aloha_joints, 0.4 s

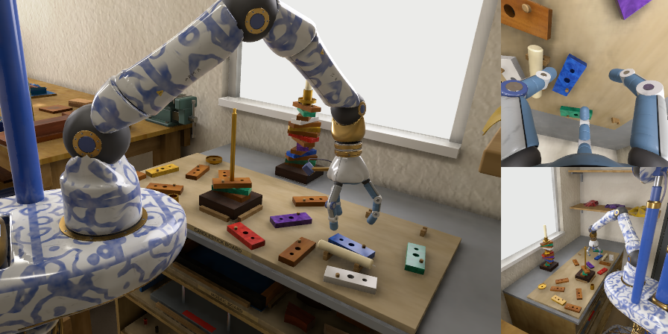R joints 28 44 26 92 -36 49 1, 573 -131 75, 4 -16 -99, 97 24 0, 87, tips 0 -55 146, 43 25 147, -43 25 147. Torso joints 576. Base. Camera -49 -721 499, 48 80 -36, 87 -49 5
[0.496, 0.766, 0.457, 1.600, -0.627, 0.863, 0.016, 0.61, 0.000, -0.055, 0.146, 0.043, 0.025, 0.147, -0.043, 0.025, 0.147, 0.576, 0.000, 0.000, 0.000]

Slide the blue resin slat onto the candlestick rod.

[0.496, 0.766, 0.457, 1.601, -0.627, 0.863, 0.017, 0.50, 0.000, -0.056, 0.146, 0.032, 0.018, 0.150, -0.032, 0.018, 0.150, 0.576, 0.000, 0.000, 0.000]
